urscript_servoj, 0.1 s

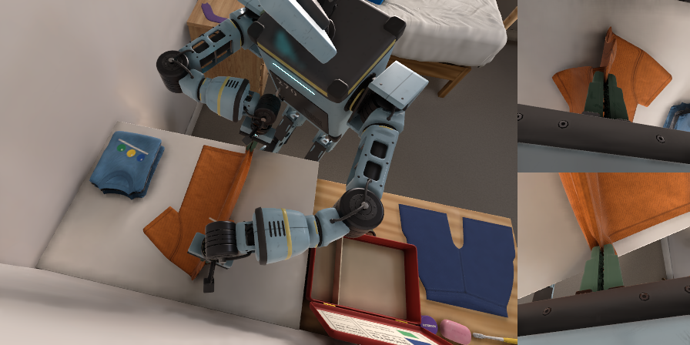R joints 110 10 -97 128 74 -99 92, 312 -22 95, 20 -12 -97, 43 -88 20, 3. L joints 115 28 -91 66 89 -72 65, 677 180 146, 23 -16 -96, 42 -87 25, 4. Torso joints 419. Base. Camera 670 333 915, -34 -28 -90, -71 70 5
servoj([1.9238, 0.1691, -1.6930, 2.2350, 1.2973, -1.7276, 1.5981]) # right
rq_move(247) # right
servoj([2.0120, 0.4865, -1.5879, 1.1525, 1.5612, -1.2637, 1.1390]) # left
rq_move(246) # left
set_torso([0.419])
set_base([0.000, 0.000, 0.0000])

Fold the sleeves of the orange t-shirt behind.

servoj([1.9822, 0.1648, -1.7116, 2.2524, 1.3305, -1.7327, 1.6363]) # right
rq_move(255) # right
servoj([2.0230, 0.4765, -1.5633, 1.1504, 1.5725, -1.2448, 1.1199]) # left
rq_move(255) # left
set_base([0.000, 0.000, 0.0004])
